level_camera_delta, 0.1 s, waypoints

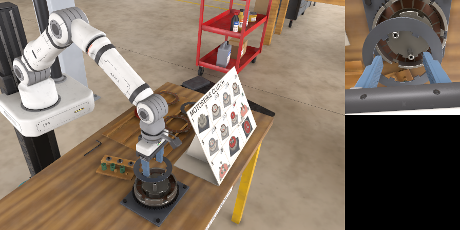R -45 681 686, -1 100 1, -53 1 -85, 64. Base. Camera 803, 2 57 82, 100 -3 0

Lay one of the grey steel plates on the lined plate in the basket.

R509512478499502500504
